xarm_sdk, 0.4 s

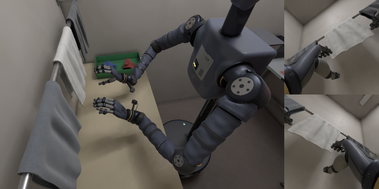R 620 -155 1047, 98 20 -3, 3 0 100, 78, tips 15 0 125, 21 93 125, 4 94 125, -12 94 122, -27 91 108. L 610 52 1045, 99 -10 -3, -3 0 -100, 78, tips 15 0 124, 21 -93 125, 4 -93 125, -13 -94 122, -27 -92 108. Base. Camera 463 497 1636, -9 -64 -76, -99 14 0
right.set_servo_cartesian([620.2, -155.4, 1047.2, 91.6, -0.2, 101.6])
right.set_gripper_position(690)
right.move_thumb(15.2, 0.4, 124.5)
right.move_index(20.8, 93.2, 125.4)
right.move_middle(3.6, 93.5, 125.2)
right.move_ring(-12.4, 93.5, 121.9)
right.move_little(-26.9, 91.2, 108.4)
left.set_servo_cartesian([610.0, 52.2, 1045.4, -91.6, -0.1, -95.6])
left.set_gripper_position(691)
left.move_thumb(14.8, 0.0, 124.2)
left.move_index(21.1, -93.1, 125.4)
left.move_middle(3.8, -93.1, 125.0)
left.move_ring(-12.8, -93.8, 121.7)
left.move_little(-26.9, -91.6, 108.3)
base.move(0.0, 0.0, 0.0)

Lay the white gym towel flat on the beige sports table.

right.set_servo_cartesian([620.9, -151.5, 1069.5, 76.6, 2.0, 101.8])
right.set_gripper_position(693)
right.move_thumb(15.3, 0.1, 124.5)
right.move_index(20.8, 93.3, 125.4)
right.move_middle(3.5, 93.6, 125.2)
right.move_ring(-12.4, 93.4, 121.9)
right.move_little(-27.7, 94.7, 106.8)
left.set_servo_cartesian([608.5, 51.8, 1069.7, -76.5, 1.9, -95.9])
left.set_gripper_position(690)
left.move_thumb(14.8, -0.1, 124.2)
left.move_index(21.0, -93.3, 125.4)
left.move_middle(3.8, -93.2, 125.0)
left.move_ring(-12.7, -94.0, 121.7)
left.move_little(-27.7, -95.1, 106.6)
